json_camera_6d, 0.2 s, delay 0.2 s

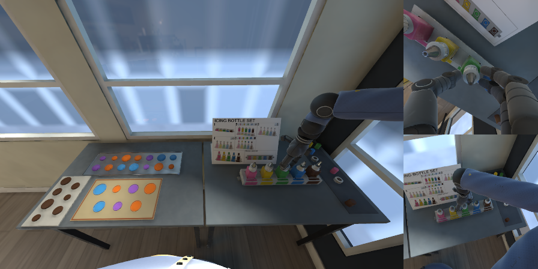R 454 161 719, 1 75 66, 82 -38 42, 38, tips 0 -31 177, 15 29 178, -15 29 178. Base. Camera 1526, -1 -75 -66
{"arm": {"position": [0.454, 0.161, 0.719], "rotation": [-0.570, -0.536, 0.623, 0.822, -0.384, 0.421], "gripper": 0.038, "thumb": [0.000, -0.031, 0.177], "index": [0.015, 0.029, 0.178], "middle": [-0.015, 0.029, 0.178]}, "base": [0.000, 0.000, 0.000]}

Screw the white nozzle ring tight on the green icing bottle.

{"arm": {"position": [0.454, 0.163, 0.719], "rotation": [-0.566, -0.537, 0.626, 0.825, -0.382, 0.418], "gripper": 0.027, "thumb": [0.000, -0.026, 0.177], "index": [0.015, 0.024, 0.178], "middle": [-0.015, 0.024, 0.178]}, "base": [0.000, 0.000, 0.000]}
